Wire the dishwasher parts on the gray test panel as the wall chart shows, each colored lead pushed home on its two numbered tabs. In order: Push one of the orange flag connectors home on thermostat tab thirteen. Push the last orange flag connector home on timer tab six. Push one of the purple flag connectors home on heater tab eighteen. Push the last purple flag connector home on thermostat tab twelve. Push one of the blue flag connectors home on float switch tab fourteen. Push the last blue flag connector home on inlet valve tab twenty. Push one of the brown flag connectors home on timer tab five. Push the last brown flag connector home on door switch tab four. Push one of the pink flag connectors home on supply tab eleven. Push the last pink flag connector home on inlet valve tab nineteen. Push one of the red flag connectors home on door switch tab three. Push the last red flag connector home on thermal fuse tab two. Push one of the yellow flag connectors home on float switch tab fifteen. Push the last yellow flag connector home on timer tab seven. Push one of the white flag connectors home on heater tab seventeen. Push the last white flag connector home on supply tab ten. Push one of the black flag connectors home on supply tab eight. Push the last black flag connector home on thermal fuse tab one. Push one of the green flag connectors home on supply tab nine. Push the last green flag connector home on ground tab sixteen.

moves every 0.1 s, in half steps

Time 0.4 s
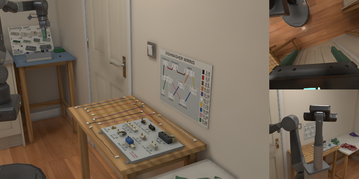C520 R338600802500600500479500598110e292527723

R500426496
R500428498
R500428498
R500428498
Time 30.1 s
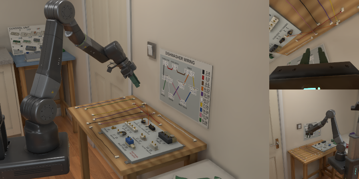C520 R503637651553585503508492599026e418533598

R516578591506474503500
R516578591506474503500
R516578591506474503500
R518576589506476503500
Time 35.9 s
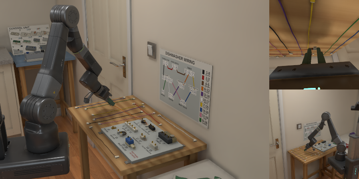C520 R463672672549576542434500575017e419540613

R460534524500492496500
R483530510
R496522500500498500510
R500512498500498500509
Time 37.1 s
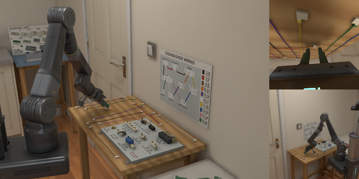C520 R455675673548576544431502573026e415542619

R498498496
hold
hold
R497484494
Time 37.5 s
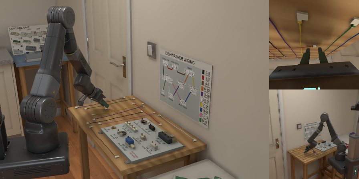C520 R455675673548576544431502572026e414541618

R493472493
R493472491500502502500
R495480494496500504500
R498484496497498506500
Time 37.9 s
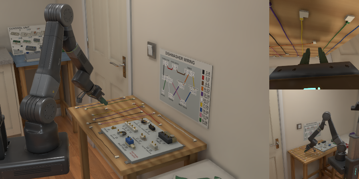C520 R454671671548576543432501573026e414538612

R498486498501496510500
R500486498515492515500
R502488498528486522500
R500490498528484522500
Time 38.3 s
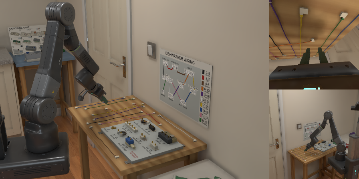C520 R454668671536577553428487568026e418536605

R500492500518488519500
R500494500509492515500
R500494500505494514500
R502496500505494514500
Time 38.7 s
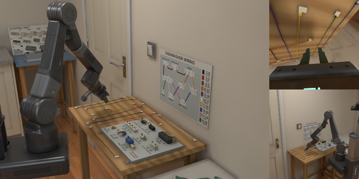C520 R454666672522575563426471560026e419536604

R502496498505494514500
R500496498505494514500
R500492502502488524500
R502490504497478538500
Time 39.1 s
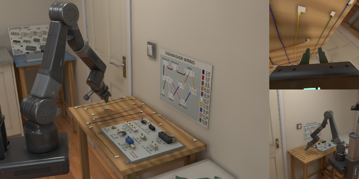C520 R454665672508575566427459555026e422536603

R507490507486472543500
R513492511473472541500
R518496517459472532500
R520504520448474523500
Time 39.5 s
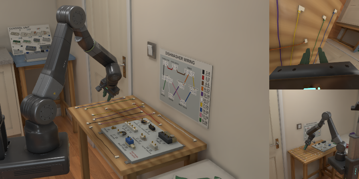C520 R457664675472583549430448549026e429541609

R516508517439478511500
R507508509432482502500
R502506504433488492500
R500506500434492484500
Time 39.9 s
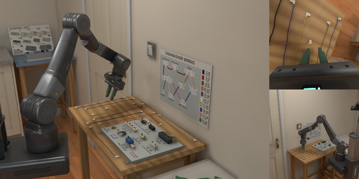C520 R459665677465593506425468558026e430551625

R500508498439492487500
R498510500444494499500
R498520498453496512500
R495530494462496521500
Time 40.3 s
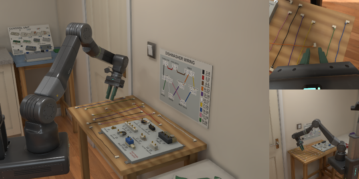C520 R460668678469586460421500561026e430565641

R493536491476498518500
R491536489489500509500
R491522491
R495508494
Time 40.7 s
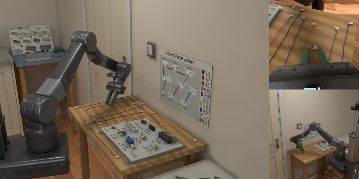C520 R459675676462578450421500561026e434575647

hold
R498500498
hold
hold
R493506493500496502500
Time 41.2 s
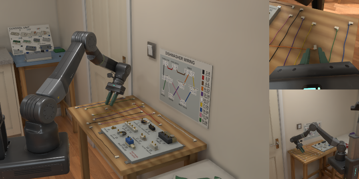C520 R458676676462578450420500561026e434575647

R491512489498494502500
R491514489498494502500
R491512489
R493508491500500500500
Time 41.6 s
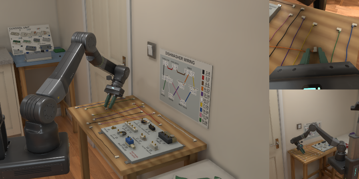C520 R457679674462577448418499558026e433576648

R495504494
hold
hold
R498498498500500500474
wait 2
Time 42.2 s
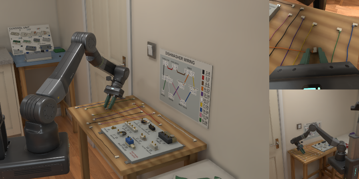C520 R456679674462577448419500558026e433576648

hold
hold
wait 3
R503476494
R507454489
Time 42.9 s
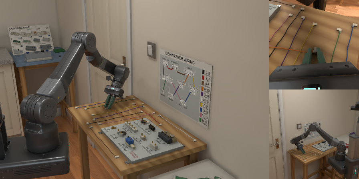C520 R457678673462576448419500558017e433575647

R514432481504498498500
R520420472506496495500
R529406459509494493500
R538400448511494491500
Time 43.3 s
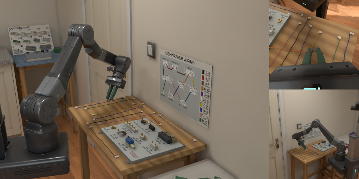C520 R461661668466580451417499556017e431562637

R541398442513492491500
R541398442515490491500
R541398442515490491500
R541398442515492489500
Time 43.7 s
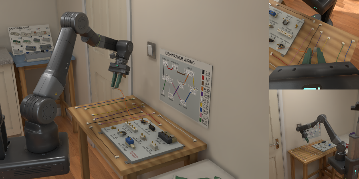C520 R471639656475587459414499551017e428546620

R541400442515492491500
R541398442515492491500
R541400440515492491500
R539400438515490491500
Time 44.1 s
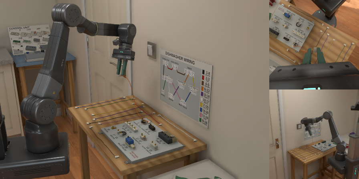C520 R480617643484593468411500545017e423536603

R536402435515490493500
R532408429511490493500
R517430422504492498500
R501456424498492500500
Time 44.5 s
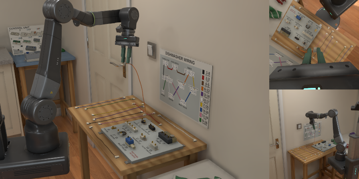C520 R487598628489596476408500539017e418531590

R490480435494494503500
R483496449492496503500
R487502471
R495500488
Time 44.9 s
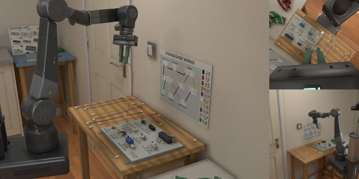C520 R484596617489595472407500536017e414529584

hold
hold
hold
hold
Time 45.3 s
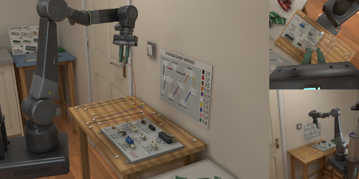C520 R484596617489595472407500536017e414529584

hold
hold
hold
hold
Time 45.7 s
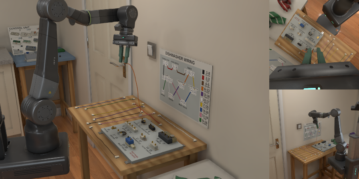C520 R484596617489595472407500536017e414529584

hold
hold
hold
hold
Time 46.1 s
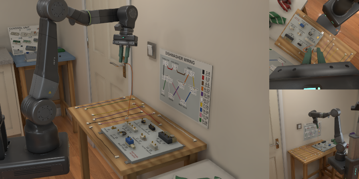C520 R484596617489595472407500536017e414529584

hold
hold
hold
hold
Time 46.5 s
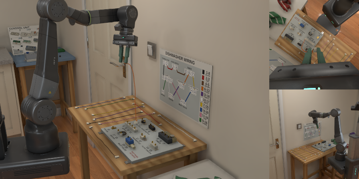C520 R484596617489595472407500536017e414529584

hold
hold
hold
hold
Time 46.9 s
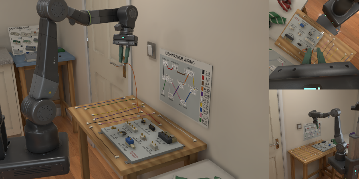C520 R484596617489595472407500536017e414529584

hold
hold
hold
hold
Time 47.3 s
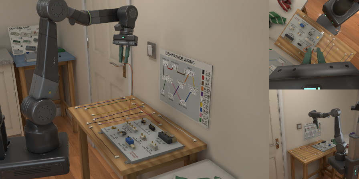C520 R484596617489595472407500536017e414529584

R498522498
R502544498
R522558494502498498500
R545562488506494497500
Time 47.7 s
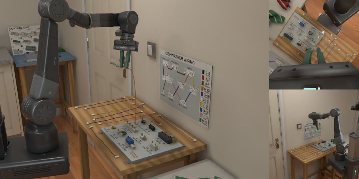C520 R486604617489595472406500535017e416529586

R574560479512490497500
R598554473518488494500
R608552468523484492500
R607552464527480490500
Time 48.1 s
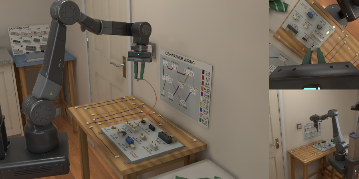C520 R506617612494598483404499526017e428533588

R601552459535476489500
R594552455541472490500
R584548452544470494500
R574544453544468496500
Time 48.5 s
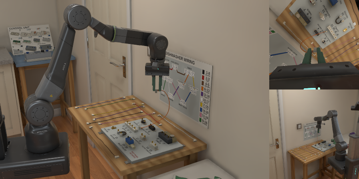C520 R527629603499599511400499506017e441538582

R566544452546468498500
R556548449548468502500
R541556440551466506500
R522562432553462509500
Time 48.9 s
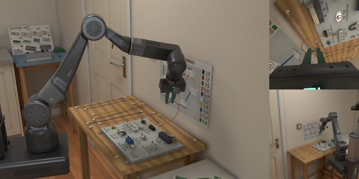C520 R538638594493591540401499484017e460548572

R493566422551462514500
R469568420546466516500
R464566437533474515500
R472564460521482510500
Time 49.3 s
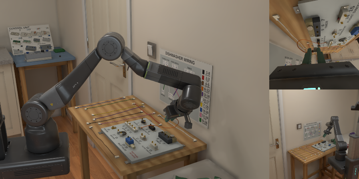C520 R536655576468568566410499457017e477565557

R484554481510490505500
R492540495
R496520500
hold
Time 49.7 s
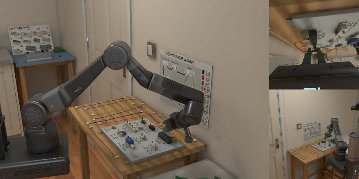C520 R534664573464564568412499453017e481571555

hold
hold
hold
R498498502
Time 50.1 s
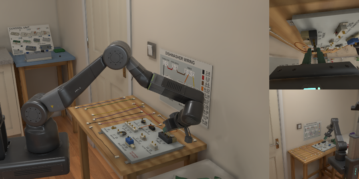C520 R534664573464564568412499453017e481571555

R496498504
hold
hold
hold
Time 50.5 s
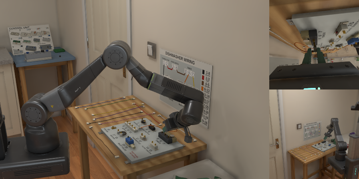C520 R533664573464564568412499453017e481571555

hold
hold
hold
hold
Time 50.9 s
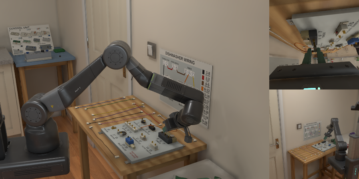C520 R533664573464564568412499453017e481571555

hold
hold
hold
hold
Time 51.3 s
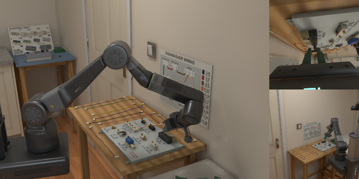C520 R533664573464564568412499453017e481571555

hold
hold
hold
hold
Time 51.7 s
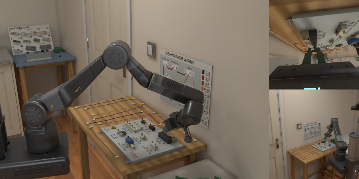C520 R533664573464564568412499453017e481571555

hold
hold
hold
hold
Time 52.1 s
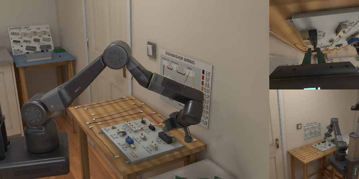C520 R533664573464564568412499453017e481571555

hold
hold
hold
hold
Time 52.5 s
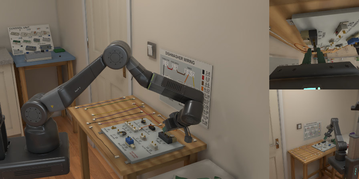C520 R533664573464564568412499453017e481571555

R494476505
R491450509
R483424514496498498500
R478408518492498497500
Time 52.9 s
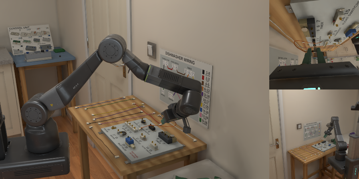C520 R531652575464566566412499453017e477565556

R472390525485496491500
R466380529479494488500
R462376529477494488500
R461378532479494488500
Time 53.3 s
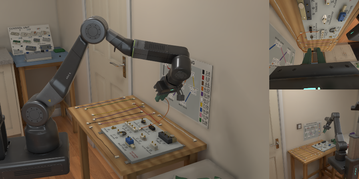C520 R524626581468578554413499450017e459547563

R455384536481494488500
R446392543483494489500
R431408554487494493500
R417426564493492495500
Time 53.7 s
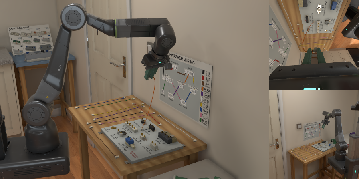C520 R511605592472586543416500446017e439535570

R406450573500492500500
R398470575504494504500
R396488577508494505500
R396496577511494507500
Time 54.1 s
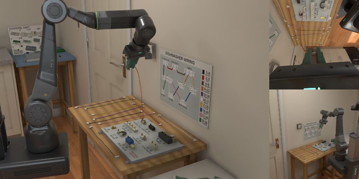C520 R490599608469584544418500442017e419528572

R406500573511496509500
R417502564509496507500
R434502550508496505500
R451500536506498503500
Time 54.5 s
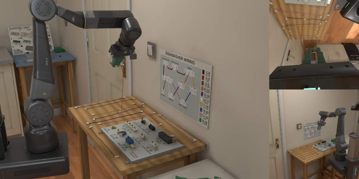C520 R473599621464580548420500440017e408526571

R474500518
R492500505502500502500
R500500500
hold
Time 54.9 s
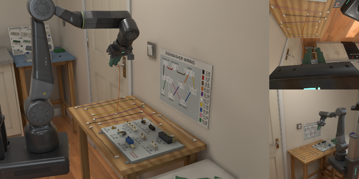C520 R471599622463579549420500440017e406526571

hold
hold
R500500498
hold
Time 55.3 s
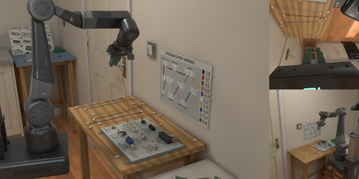C520 R471600622463579549420500440017e406526571

hold
hold
hold
hold
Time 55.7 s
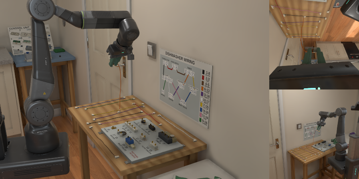C520 R471600622463579549420500440017e406526571

hold
hold
hold
hold
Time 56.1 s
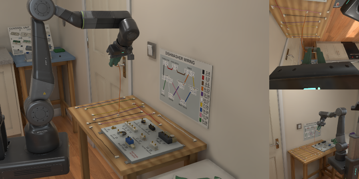C520 R471600622463579549420500440017e406526571

hold
hold
hold
hold
